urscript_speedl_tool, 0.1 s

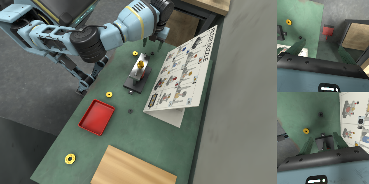R 125 535 521, 1 100 0, 92 0 -38, 68. L 145 454 743, 0 100 0, 43 0 90, 110. Base. Camera 650, 9 90 43, 99 -10 0

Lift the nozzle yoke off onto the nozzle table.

speedl(in_tool([-0.228, -0.011, -0.087, 0.00, 0.00, 0.00]), a=5) # right
rq_move(98) # right
speedl(in_tool([0.000, 0.000, 0.000, 0.00, 0.00, 0.00]), a=5) # left
rq_move(0) # left
set_base([0.000, 0.000, 0.00])
